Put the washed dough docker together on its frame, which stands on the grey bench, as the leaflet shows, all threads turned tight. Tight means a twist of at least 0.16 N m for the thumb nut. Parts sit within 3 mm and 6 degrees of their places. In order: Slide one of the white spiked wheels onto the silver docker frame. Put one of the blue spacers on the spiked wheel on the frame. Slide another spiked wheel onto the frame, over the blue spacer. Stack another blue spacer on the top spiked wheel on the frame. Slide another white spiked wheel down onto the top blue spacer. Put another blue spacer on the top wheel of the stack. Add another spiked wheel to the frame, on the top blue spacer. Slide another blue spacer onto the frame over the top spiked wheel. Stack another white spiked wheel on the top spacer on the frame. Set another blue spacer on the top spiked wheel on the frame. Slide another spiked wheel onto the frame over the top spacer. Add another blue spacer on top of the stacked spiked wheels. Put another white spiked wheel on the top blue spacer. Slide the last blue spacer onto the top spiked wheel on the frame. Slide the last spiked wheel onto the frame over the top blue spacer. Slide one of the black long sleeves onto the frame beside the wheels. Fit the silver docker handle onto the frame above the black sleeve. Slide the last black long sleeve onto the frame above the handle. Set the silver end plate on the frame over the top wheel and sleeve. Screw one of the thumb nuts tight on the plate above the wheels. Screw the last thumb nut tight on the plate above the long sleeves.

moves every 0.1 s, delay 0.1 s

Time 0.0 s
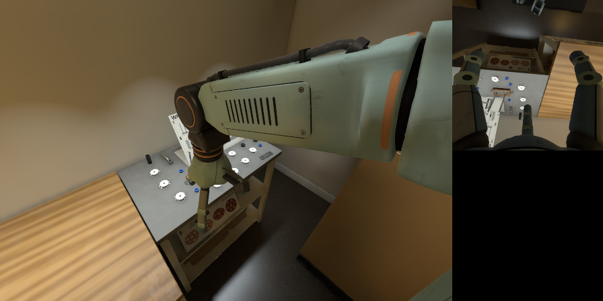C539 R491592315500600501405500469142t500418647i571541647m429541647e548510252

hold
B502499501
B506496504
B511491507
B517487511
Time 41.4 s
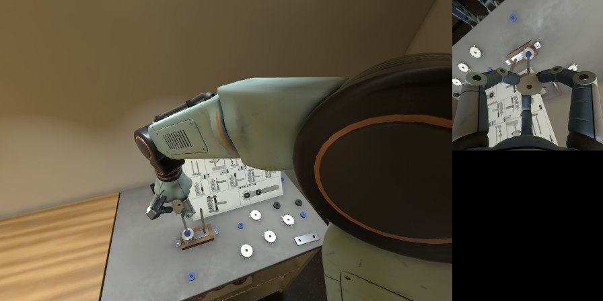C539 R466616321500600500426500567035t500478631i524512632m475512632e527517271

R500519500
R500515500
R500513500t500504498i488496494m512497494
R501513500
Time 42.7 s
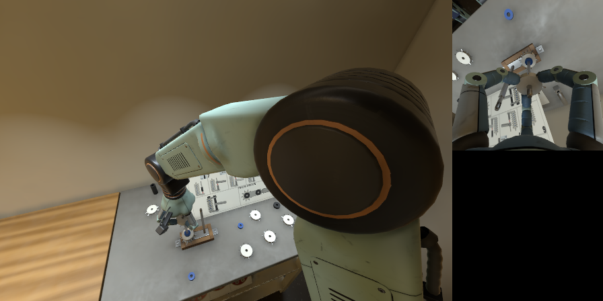C539 R466634321500600500426500567036t500478631i524513632m475512632e521520276

R500527500t500495501i503502500m496502501
R500506500t500495500i503502501m496502502
R500486500t500495500
R500470499t500496500i501501500m500501499
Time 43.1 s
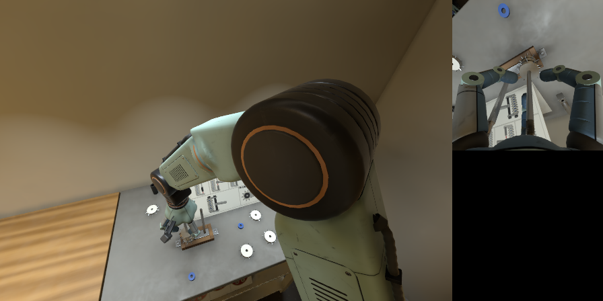C539 R466641321500600500426500567044t500473632i528514633m471514634e517523280

R500460500t500496500m501501498
R500453500t500497501i500501499
R499454498500498500500m501501500
R495469492500492499500
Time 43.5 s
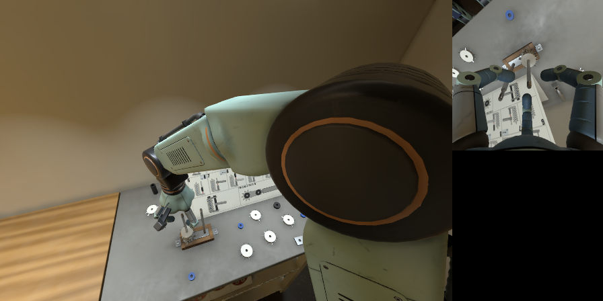C539 R466624321499600500426499567047t500469632i528515633m472515632e523519274

R491488487500486499500t500499500
R489503483500483500500
R490512480500482500500
R493522477499483500500
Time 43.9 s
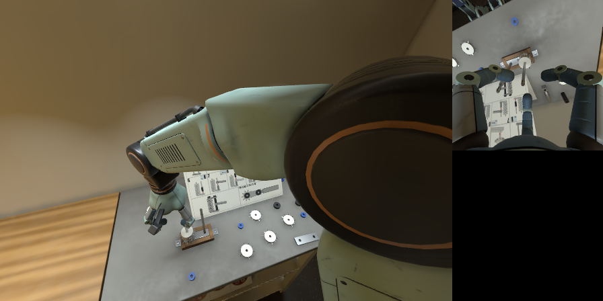C539 R462620314500600501412500547048t500468632i528516632m472515633e525517270

R496530474499485500500
R502537473500489500500
R507541473
R512543476500502500500
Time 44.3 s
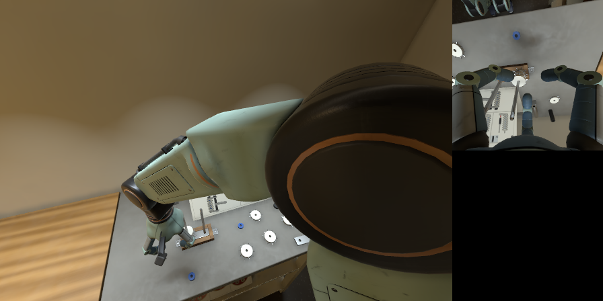C539 R461633304500600501405500532048t500468632i528516632m472515633e522518270

R516543480500507500500
R517542483500510500500
R516539485499511501500
R513534489499509501500
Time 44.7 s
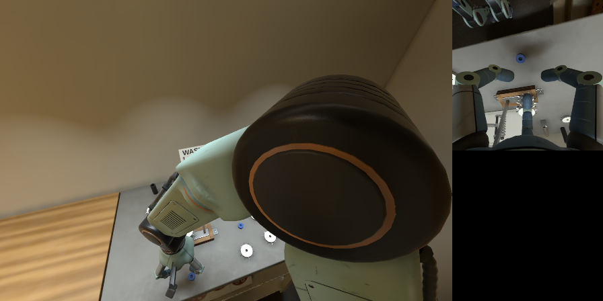C539 R469654295500600500410500544048t500468632i528516632m472515633e515521273

R509529493500507500500
R505524496500505500500
R502517498
R501509500
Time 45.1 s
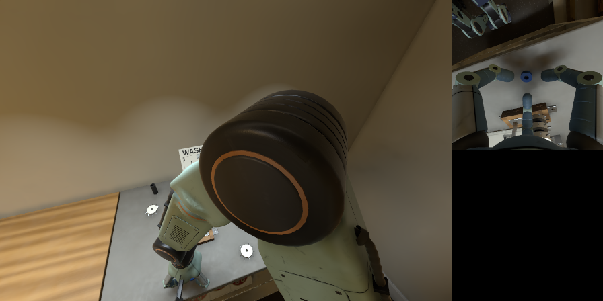C539 R471664293500600500414500551048t500468632i528516632m472515633e510525276

hold
hold
hold
hold
R500506500t500511500i489494500m511494500
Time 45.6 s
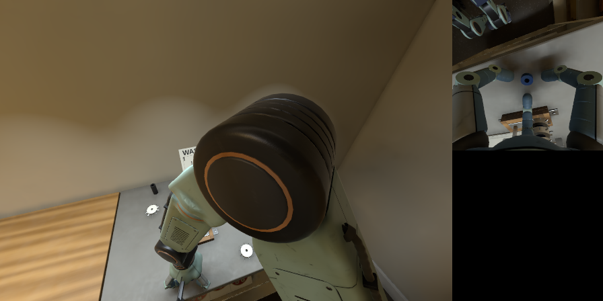C539 R471665293500600500414500551048t500468632i528516632m472515633e509526277

R500511500
R500509500i489494500m511494500
Rt500511500i489494500m511494499
Rt500509500i491495500m509495500
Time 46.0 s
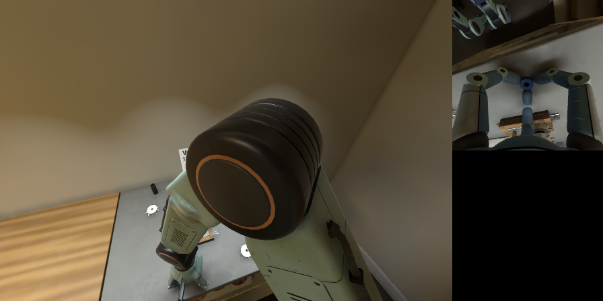C539 R471668293500600500414500550024t500479632i517510632m483509632e507528278

Rt500509500i496498500m504498500
Rt500498498i497498497m503498497
R500501500t500502495i491494492m509495492
R499495500t500506492i485491487m515491487
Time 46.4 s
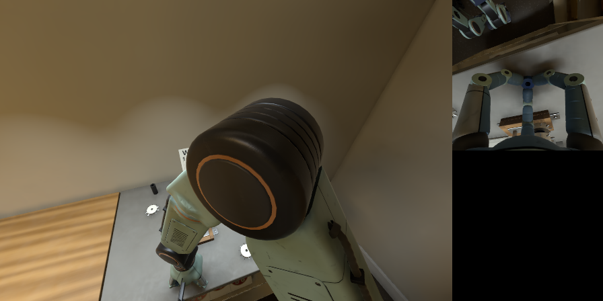C539 R471668293500600500414500550017t500482632i514508632m487507632e507528278

R499486501t500509494
R496475504500498500500t500509494m514493490
R492467507500496500500i486493490
R487462512500493499500
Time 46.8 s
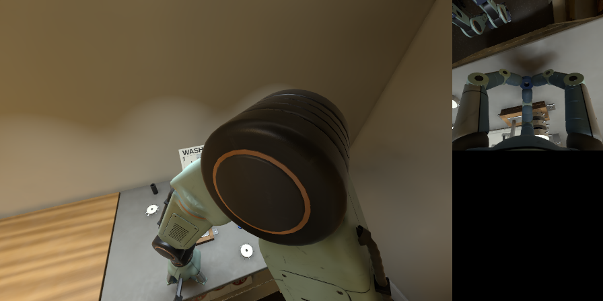C539 R470660294500600500413500549016t500482631i514507631m487507631e511525276

R484459516500492499500
R482458518500492500500
R482458520500493500500
R486459522
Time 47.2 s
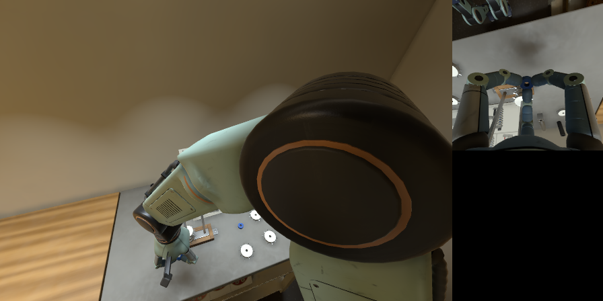C539 R463642301500600500408500539016t500482631i514507631m487507631e518520272

R489459525500502500500
R495462527500509500500
R501467527500513500500
R506476524500514500500
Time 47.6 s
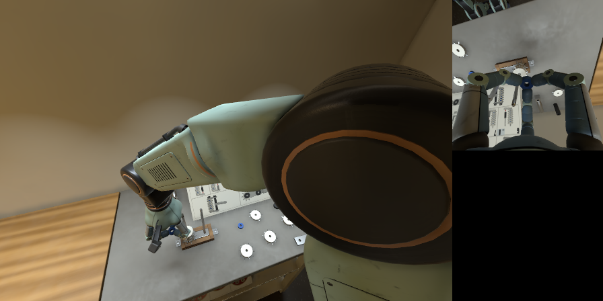C539 R460625312500600500411500545016t500482631i514507631m487507631e522518271

R509483520500514500500
R508489515500513500500
R507492512501511500500
R506494509501508500500
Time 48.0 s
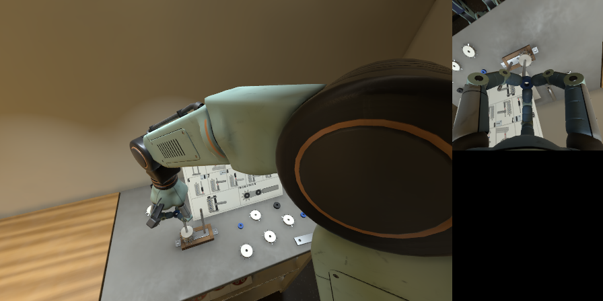C539 R463618320500600500421500562016t500482631i514507631m487507631e525518272

R505495507500506500500
R502498504
R500500502500501499500
R500500500
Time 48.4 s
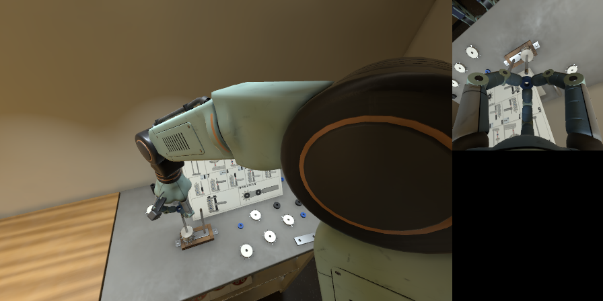C539 R464617322500600500426500567016t500482631i514507631m487507631e526517272

hold
hold
hold
hold
R500507501i486492490m513492491
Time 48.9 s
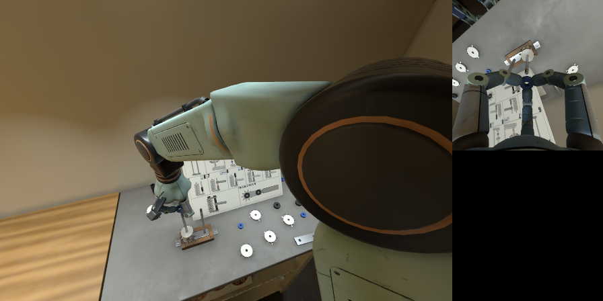C539 R465616322500600500426500567016t500482631i514507631m487507631e525518272

R501514501
R501516501
R501514500
R501513500
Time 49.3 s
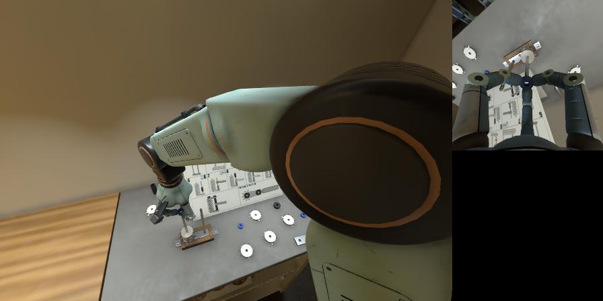C539 R465622323500600500426500567016t500482631i514507632m487507631e524518274

R500512500
R500512500
R500511500
R500507500
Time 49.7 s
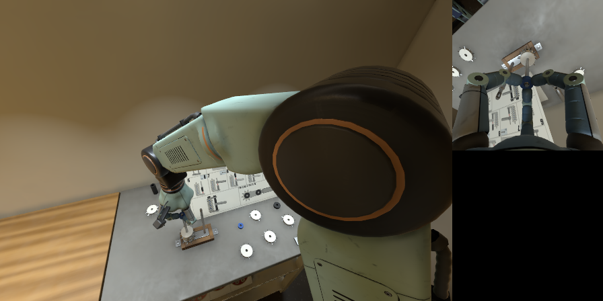C539 R465627323500600500426500567016t500482631i513507631m487506631e522520275

hold
hold
hold
R500519500t500504498i494495496m507496496
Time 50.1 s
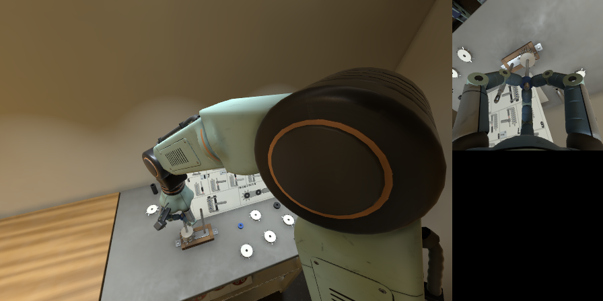C539 R465628323500600500426500567015t500482631i512507631m487506631e522520276

R500538500t500499500i499500500m501500500
R500539500t500498500i502501500m498501500
R500527500t500496500i503502500m497502500
R500505500t500490500i510506500m490507500
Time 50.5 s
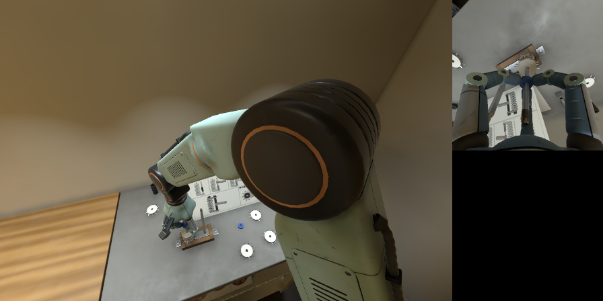C539 R465641322501600500426501567019t500480632i514508632m486507632e517523280

R501487499t500485506i523513510m478514510
R500470499t500477514i528516515m473517515
R500461500t500479513i521512512m479513512
R500454501t500486508i511507506
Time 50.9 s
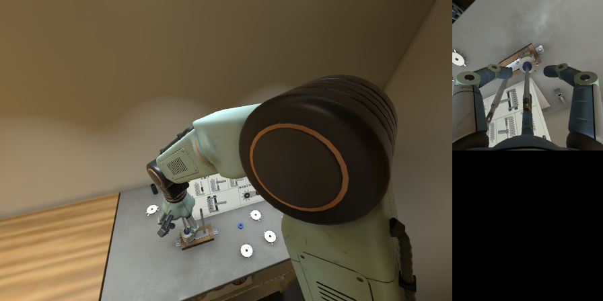C539 R465634322500600500426500567068t500460642i537521644m463521644e519522278

R503455499
R518468496500502500500
R535485493500503500500
R543504491500505500500t500499500
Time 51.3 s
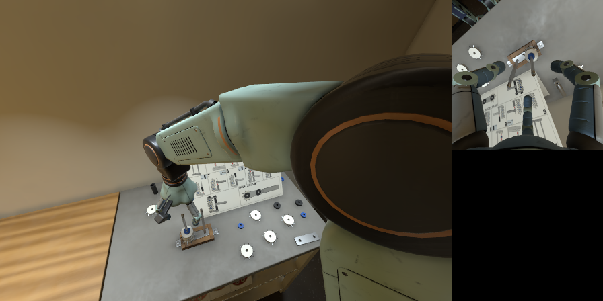C539 R470618321500600500427500568084t500450646i544526647m457525646e527517272

R544518491500506500500
R542526491500506499500
R540530492500505499500t500499500
R538531492500505500500
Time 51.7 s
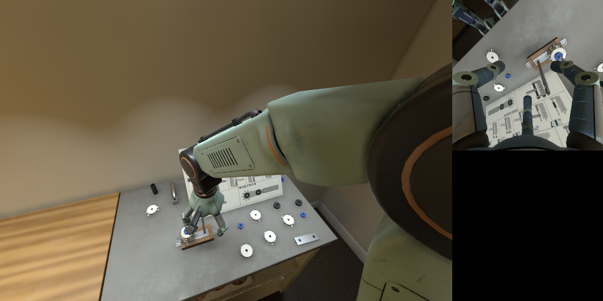C539 R491628317500600500433500575085t500449646i544526647m457525646e537513265

R538532491500505500500
R537533491500505499500
R536533492500505499500
R533533493500505500500
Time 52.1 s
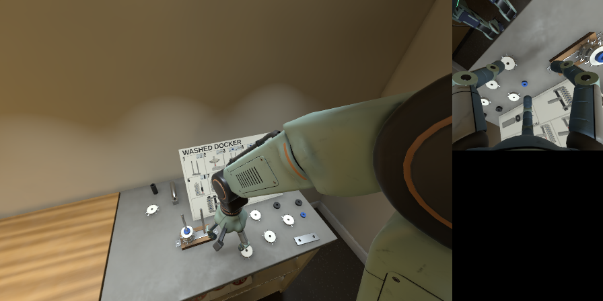C539 R505641314500600500438500579085t500449646i544526647m457525646e538513266

R530532493500504500500
R523529494500503499500
R516526496500502499500
R509521498
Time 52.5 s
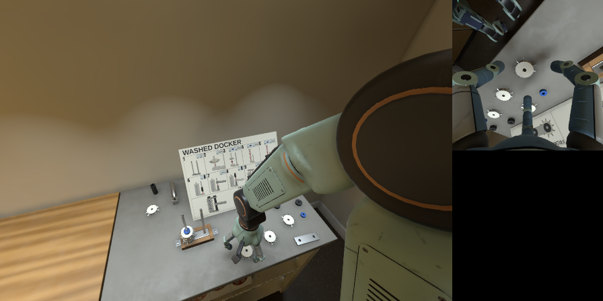C539 R517654311500600500443500582085t500449646i544526647m457525646e537515272

R504515499500501500500
R501508500
hold
R500500500
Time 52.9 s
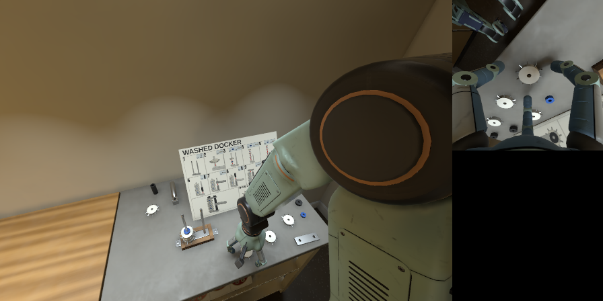C539 R518659311500600500444500583085t500449646i544526647m457525646e535518278

hold
hold
R500511501t500506500i495497499m505497500
R500522501t500512494i490494494m511494493
R500520501t500512493i490494493
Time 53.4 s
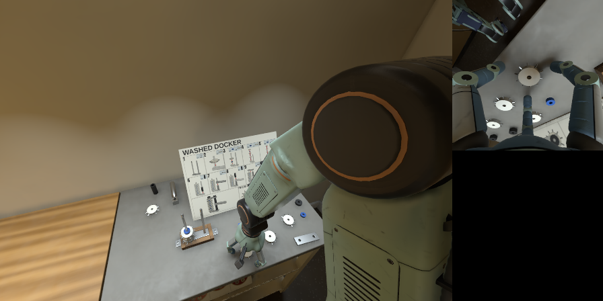C539 R518664311500600500444500583075t500455645i540523645m461522645e533520283

R500512500t500511490i488493487m512493487
R501509499t500513491i488493491m511494492
R500508500i488493493m510494494
R499505502i490494498m509495498
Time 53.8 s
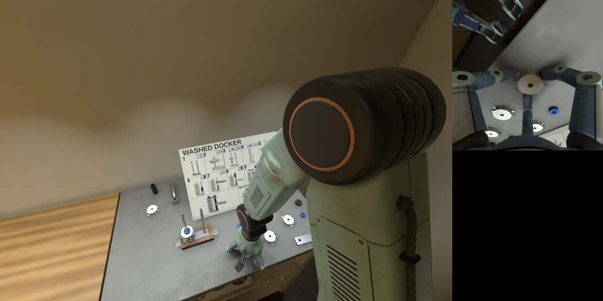C539 R518667311500600499444500583047t500468634i527516634m474515634e531522287

Ri492496499m509495499
Rt500502500i500501500m501501500
Rt500505499
Rt500507500m500502499
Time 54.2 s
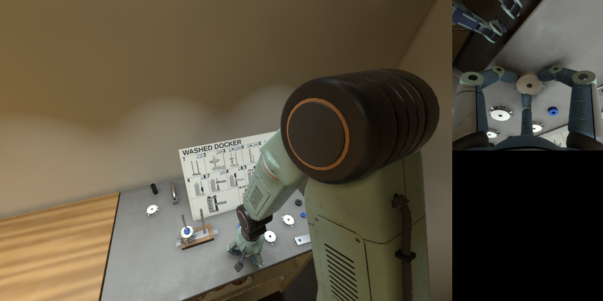C539 R518668311500600500444500583038t500474633i526512633m476512633e531523287

Rt500501500i496500499m503500499
Rt500502498i492497497m508497497
R500500500t500504496i488495494m512494494
R500493500t500506496i487494494m513494494
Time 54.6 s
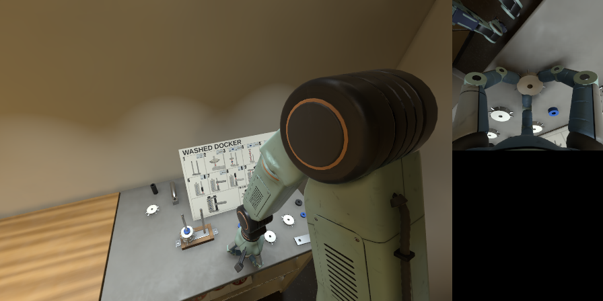C539 R518668311500600500444500583036t500477632i525512632m476512632e531523287

R498484500i487495494
R491473500
R483465501
R475461502
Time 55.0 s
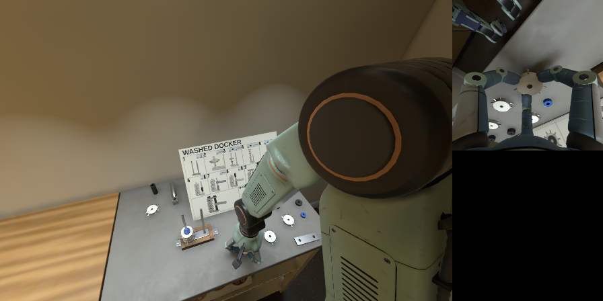C539 R516660311500600500444500583034t500477631i524512632m476512632e533519281

R468459503m513495493
R465460503500499500500
R464461503
R463461504500499500500
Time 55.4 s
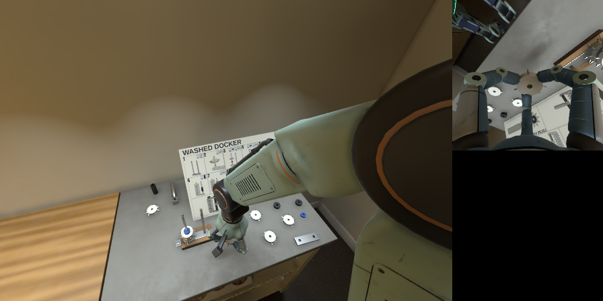C539 R502642312500600501443500582034t500477631i524512632m476512632e537514268

R463461504
R463463505499499500500
R462464507
R462468509500499501500
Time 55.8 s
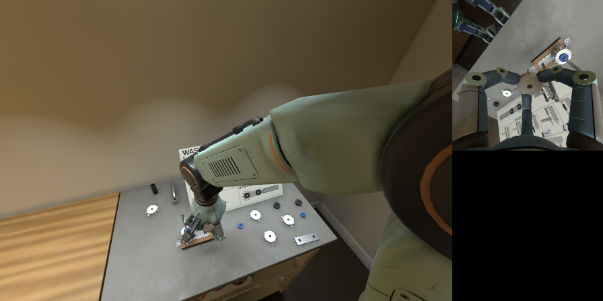C539 R484623315501600500442500582034t500477631i524512632m476512632e536513265

R463472511
R468477512
R473481511
R479487508
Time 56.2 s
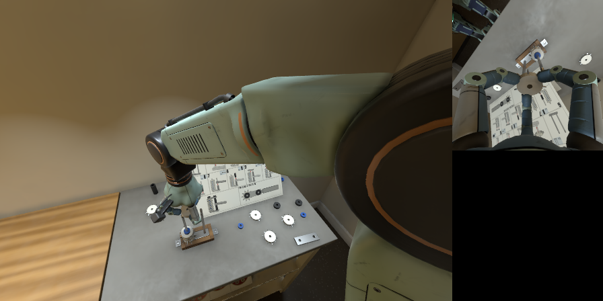C539 R471613319500600501442500581034t500477631i524512632m476512632e532514267

R485491506
R492495503t500504498
R498498501
hold
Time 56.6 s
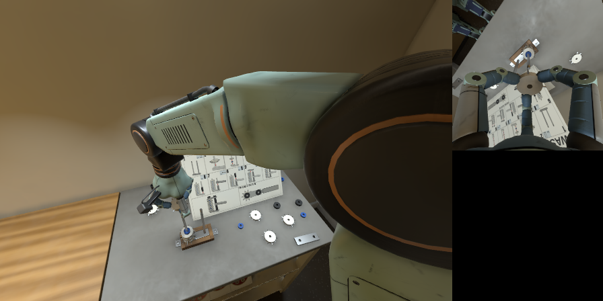C539 R465610321500600500442500581034t500477631i524512632m476512632e528516270

hold
hold
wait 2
R500510501
R500519501
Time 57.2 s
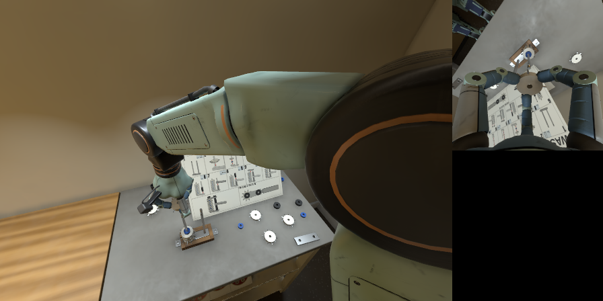C539 R466610321500600501442499581034t500477632i524512632m476512632e529516270

R500523501
R500521501
R500519500i488496495m514495492
R500516500
